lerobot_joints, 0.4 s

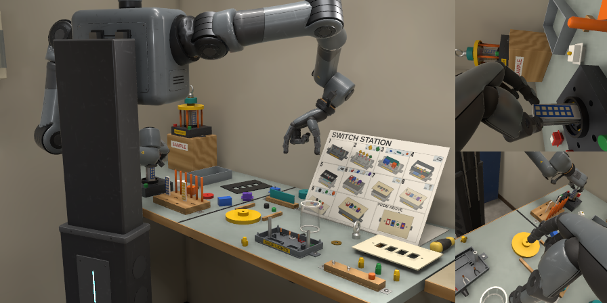R joints 52 99 -78 106 135 -70 -83, 353 -394 243, -31 -5 -95, 0 100 -5, 53, tips 17 -1 124, 28 94 125, 6 44 75, -13 40 66. L joints -16 12 -31 97 -65 -52 35, 475 229 120, 28 67 -68, -96 22 -18, 7, tips 17 -31 123, 25 -63 125, 6 -45 63, -14 -43 56. Torso joints 895. Base. Camera -1151 -834 581, 89 41 -21, 42 -91 -1
{"right_j1.pos": 51.6, "right_j2.pos": 99.1, "right_j3.pos": -78.4, "right_j4.pos": 106.1, "right_j5.pos": 135.4, "right_j6.pos": -69.8, "right_j7.pos": -83.1, "right_grip.pos": 56, "right_thumb_x.pos": 16.9, "right_thumb_y.pos": -1.1, "right_thumb_z.pos": 123.7, "right_index_x.pos": 27.9, "right_index_y.pos": 93.8, "right_index_z.pos": 125.2, "right_middle_x.pos": 5.6, "right_middle_y.pos": 43.9, "right_middle_z.pos": 75.0, "right_ring_x.pos": -13.1, "right_ring_y.pos": 40.3, "right_ring_z.pos": 66.4, "left_j1.pos": -16.3, "left_j2.pos": 11.9, "left_j3.pos": -30.6, "left_j4.pos": 96.6, "left_j5.pos": -64.7, "left_j6.pos": -52.0, "left_j7.pos": 35.0, "left_grip.pos": 7, "left_thumb_x.pos": 16.7, "left_thumb_y.pos": -30.5, "left_thumb_z.pos": 123.3, "left_index_x.pos": 24.9, "left_index_y.pos": -62.7, "left_index_z.pos": 124.6, "left_middle_x.pos": 5.6, "left_middle_y.pos": -45.0, "left_middle_z.pos": 63.4, "left_ring_x.pos": -13.6, "left_ring_y.pos": -43.0, "left_ring_z.pos": 56.4, "t1.pos": 894.9, "forward.pos": 0.0, "left.pos": 0.0, "turn_left.pos": 0.0}

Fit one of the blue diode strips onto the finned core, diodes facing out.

{"right_j1.pos": 51.6, "right_j2.pos": 99.1, "right_j3.pos": -78.4, "right_j4.pos": 106.1, "right_j5.pos": 135.3, "right_j6.pos": -69.8, "right_j7.pos": -83.1, "right_grip.pos": 56, "right_thumb_x.pos": 17.0, "right_thumb_y.pos": -1.3, "right_thumb_z.pos": 123.7, "right_index_x.pos": 27.7, "right_index_y.pos": 94.1, "right_index_z.pos": 125.2, "right_middle_x.pos": 5.6, "right_middle_y.pos": 44.0, "right_middle_z.pos": 75.0, "right_ring_x.pos": -13.2, "right_ring_y.pos": 40.3, "right_ring_z.pos": 66.5, "left_j1.pos": -16.2, "left_j2.pos": 12.0, "left_j3.pos": -30.6, "left_j4.pos": 95.7, "left_j5.pos": -65.2, "left_j6.pos": -51.6, "left_j7.pos": 36.0, "left_grip.pos": 0, "left_thumb_x.pos": 19.3, "left_thumb_y.pos": -42.7, "left_thumb_z.pos": 119.7, "left_index_x.pos": 23.9, "left_index_y.pos": -51.1, "left_index_z.pos": 120.6, "left_middle_x.pos": 5.6, "left_middle_y.pos": -45.1, "left_middle_z.pos": 63.5, "left_ring_x.pos": -13.5, "left_ring_y.pos": -43.1, "left_ring_z.pos": 56.4, "t1.pos": 894.9, "forward.pos": 0.0, "left.pos": 0.0, "turn_left.pos": 0.0}
